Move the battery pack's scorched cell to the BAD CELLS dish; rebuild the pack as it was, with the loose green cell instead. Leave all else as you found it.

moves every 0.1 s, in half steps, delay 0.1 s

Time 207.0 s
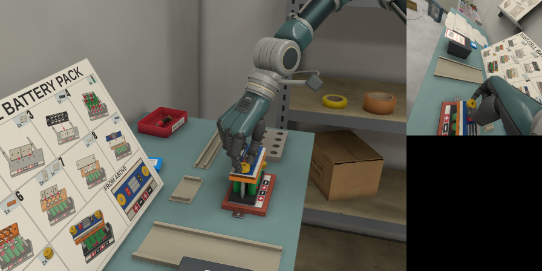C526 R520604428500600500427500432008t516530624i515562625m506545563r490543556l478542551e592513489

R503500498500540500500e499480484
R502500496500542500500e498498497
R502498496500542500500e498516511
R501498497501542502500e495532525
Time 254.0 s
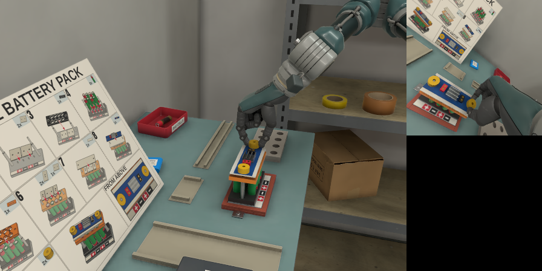C526 R528605454501600498414501550008t515531624i516562625m507545563r490543556l478542551e602536504

R498496497504614502500
R499496496504596499500e407472447
R501496497504572499500
R501496497503540501500t505513496
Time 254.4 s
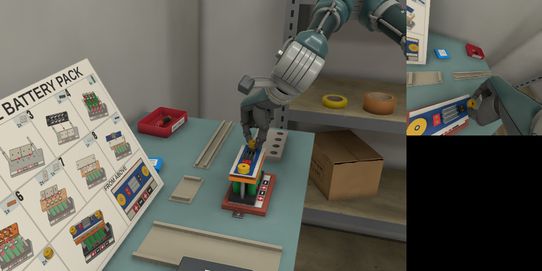C526 R528605454500600499459501591008t514531624i516562625m507545563r490543556l478542551e586531496

hold
R501496497502502499500
R499496496
hold
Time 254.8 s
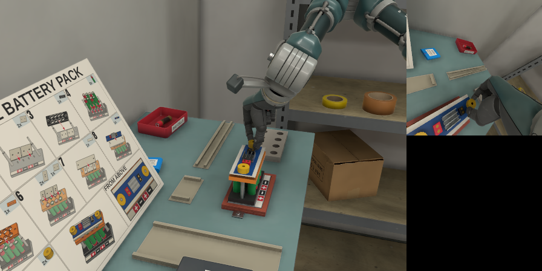C526 R528605454500600500471500596008t516531624i516562625m507545563r490543556l478542551e581530493

R499496496500498500500t501507498i501494498
R499496496500494500500t500499500i500499500
Ri500501500
R501494497t500498500i500501500
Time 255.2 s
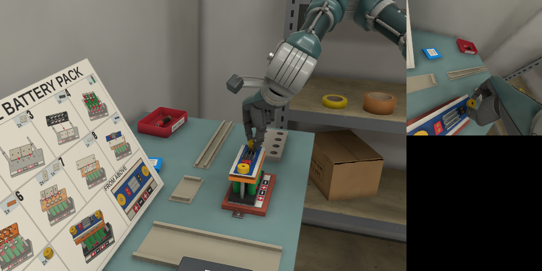C526 R528604454500600500469500595010t516530624i515564625m507545563r490543556l478542551e581530493

R501492497500486500500t500498500i500501500
R502486499500464500500t500497500i500502500
R503486498500434500500t500495500i500505500m500499504r500500503l500499503e564504535
R503492498500406500500t500495500i500505500m500498507r500499504e592520549
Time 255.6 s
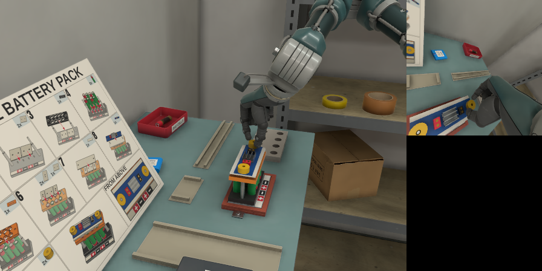C526 R527602454500600500453500588014t516527624i515566625m507545563r490543556l478542551e585530495

R503498498500390500500i500504500m500498507r500498507l501498506e613536555
R503502498500386500500m499500506l501499503
R501500497500390500500m499500505r500500503
R501500497500400500500m500500502r500500502l500500502
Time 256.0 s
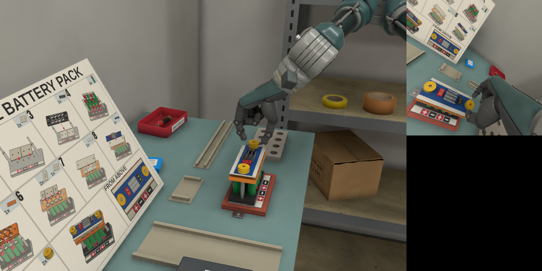C526 R528602454501600500406501533019t515523624i515571625m506543571r490541563l479540556e604536505

R501500497500408500500t500499501m500500502r500500502e563532516
R502502496498412501500r500500502
R501500497498414501500l500500502
R499500498498416501500e503530505
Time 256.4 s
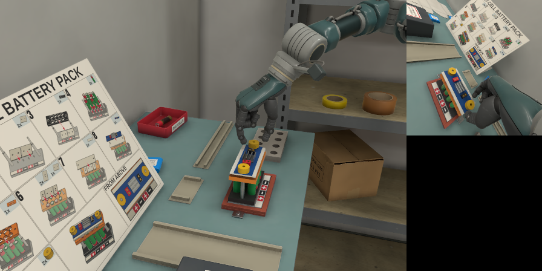C526 R528602454500600500407500463020t515522625i515571625m506543574r490541565l478539558e618544509

R499498498500414500500l501500501e484540506
R501500497500410500500e470550505
R503500498500404500500e452546500
R503500498499394498500
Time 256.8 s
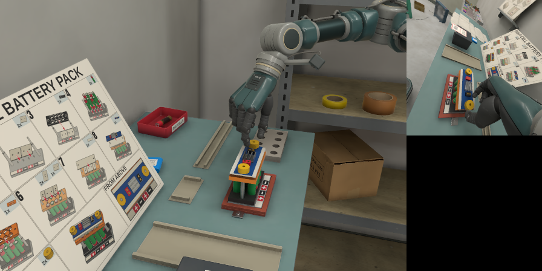C526 R528602454500600500439500421020t515522625i515571625m506543574r490541566l479540559e615550509

R502498496499386498500
R499498496500382500500
R501498497500380500500
R502498496502378499500e397494460
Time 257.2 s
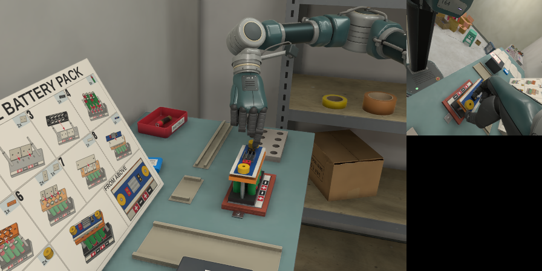C526 R528602454500600500523500403020t515522625i515571625m506543574r490541566l479540559e594555505

R502500496502380499500e406482456
R501498497502380499500
R502498499502380499500e425472452
R502498499503380501500e436436447
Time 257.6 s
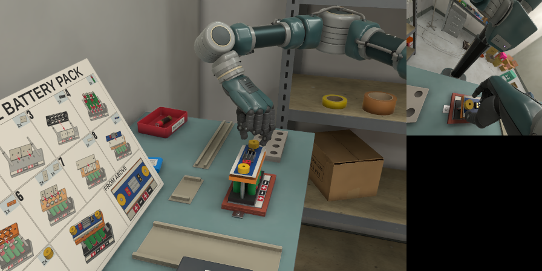C526 R528602453500600499582499443020t515522625i515571625m506543574r490541566l479540559e580553499

R500496500503380501500e451408444
R502496499503380501500e463418448
R502498499502388499500e477444462
R502500499502408499500e490458473
